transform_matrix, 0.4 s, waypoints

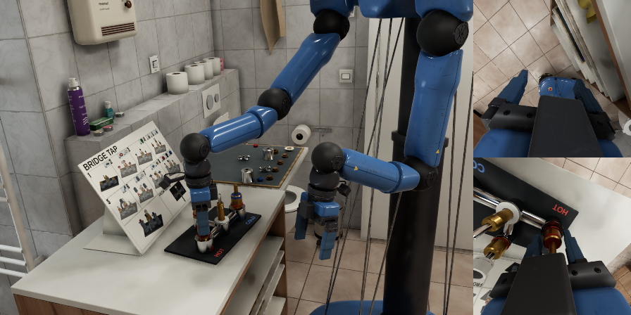R 668 2 985, 0 0 -100, 29 96 0, 46. L 464 216 973, 20 0 -98, 0 -100 0, 94. Base. Camera 1003 980 1564, -39 -85 -36, -90 44 -7
right matrix: -0.956 0.293 0.001 0.668 0.293 0.956 -0.001 0.002 -0.002 -0.001 -1.000 0.985; gripper: 0.046
left matrix: 0.980 0.003 0.199 0.464 0.003 -1.000 -0.001 0.216 0.199 0.002 -0.980 0.973; gripper: 0.094
base: 0.000 0.000 0.000

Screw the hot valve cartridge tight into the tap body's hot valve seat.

right matrix: -0.957 0.291 0.001 0.668 0.291 0.957 -0.002 0.002 -0.002 -0.001 -1.000 0.984; gripper: 0.022
